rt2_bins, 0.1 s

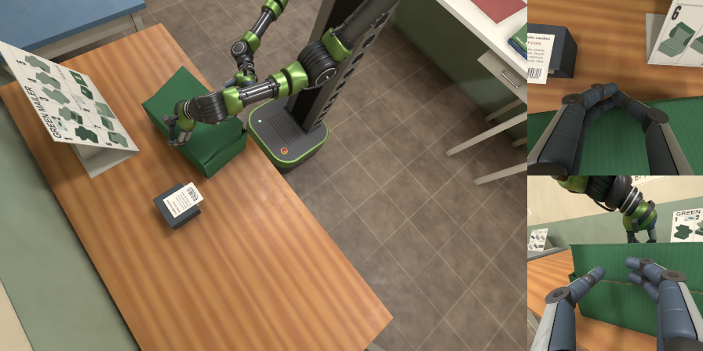R 502 33 162, 90 44 4, 44 -90 1, 29, tips 0 -23 145, 12 22 146, -12 26 147. L 747 42 141, 57 -2 -82, -3 -100 0, 0, tips 0 4 145, 12 -5 146, -12 -5 146. Base. Camera 808 483 934, -28 -19 -94, -79 60 12

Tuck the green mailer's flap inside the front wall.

0 128 128 130 126 133 127 209 128 124 129 128 131 129 128 132 129 128 128 128 128 128 128 255 128 128 128 128 128 128 128 128 128 128 128 128
